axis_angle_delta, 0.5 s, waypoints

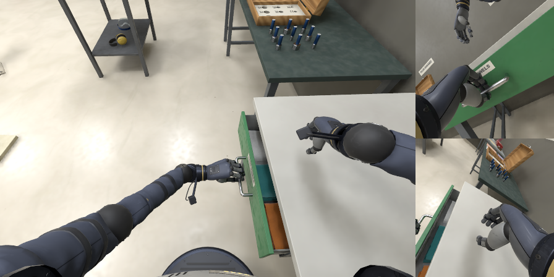R 451 -300 931, 11 -1 -99, 97 -20 11, 34, tips 15 23 124, 21 71 125, 4 72 126, -12 72 121, -28 73 109. L 446 -125 694, 5 -77 -64, -4 64 -77, 5, tips 15 -36 124, 20 -56 124, 4 -56 125, -12 -58 121, -28 -55 109. Base. Head 0 54. Camera 124 0 1408, 59 0 -81, 0 -100 0

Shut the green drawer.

right position: -0.1 0.0 0.0; gripper: 3.4; thumb: 0.0 0.0 0.0; index: 0.0 0.1 0.0; middle: 0.0 0.0 0.0; ring: 0.0 0.0 0.0; little: 0.0 -0.1 0.0
left position: 0.0 -2.4 0.3; rotation: -0.97 -0.06 -0.22 0.3; gripper: 0.0; thumb: 0.3 -2.4 -1.0; index: 0.0 1.0 -0.4; middle: 0.0 0.7 -0.3; ring: 0.0 0.2 -0.1; little: 0.0 0.0 0.0
base: 0.0 0.0 0.0
head: 0.0 -0.1
